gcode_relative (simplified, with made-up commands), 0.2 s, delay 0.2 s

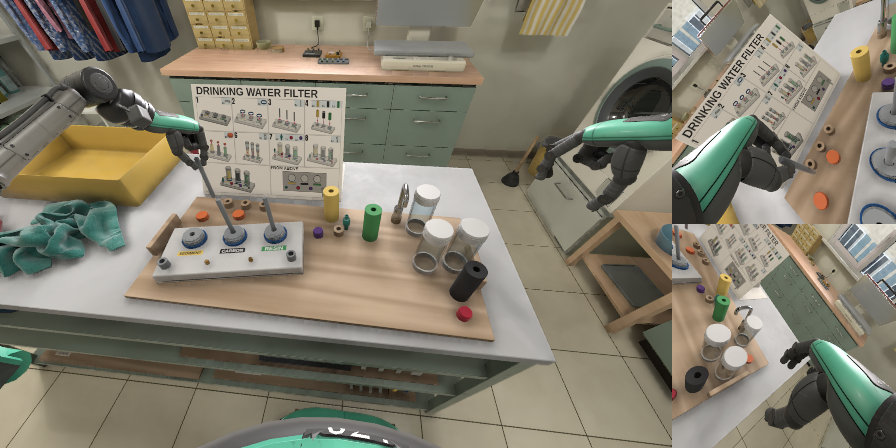R 472 -326 1122, 2 1 -100, 86 51 2, 68, tips 15 5 124, 24 89 125, 6 89 125, -10 40 66, -22 39 60. L 579 402 1041, 2 0 -100, -86 50 -1, 0, tips 15 -34 124, 16 -54 125, 6 -45 63, -10 -43 56, -22 -42 51. Base. Head 7 45. Camera 100 10 1391, 67 9 -74, 12 -99 -1

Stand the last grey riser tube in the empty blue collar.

T2 G91 G1 X-39.1 Y3.2 Z2.2 A-0.1 B0.0 C-5.8 S0.0
